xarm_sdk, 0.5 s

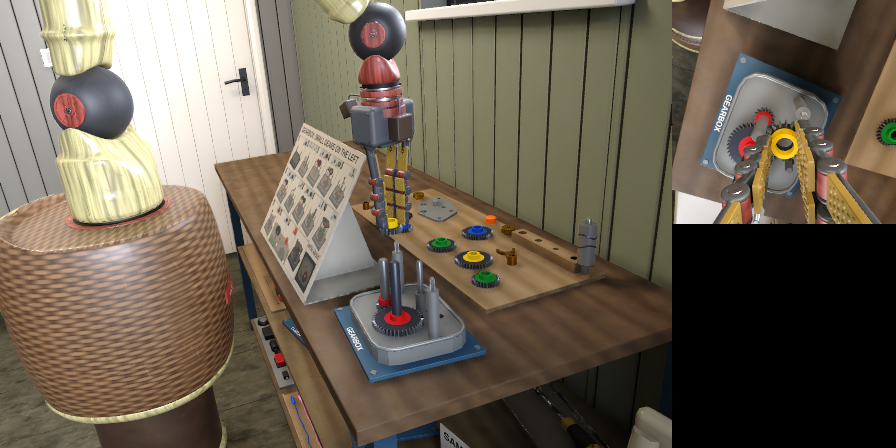R 510 -110 194, 0 1 -100, 79 62 1, 21. Base. Camera 428 -911 494, -1 93 -36, 99 -3 -10
arm.set_servo_cartesian([509.6, -109.5, 193.8, 179.7, -0.3, 128.2])
arm.set_gripper_position(137)
base.move(0.0, 0.0, 0.0)

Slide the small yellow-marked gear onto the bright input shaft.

arm.set_servo_cartesian([491.5, -137.8, 167.2, 180.4, -0.3, 128.7])
arm.set_gripper_position(76)
base.move(0.1, 0.0, 0.0)
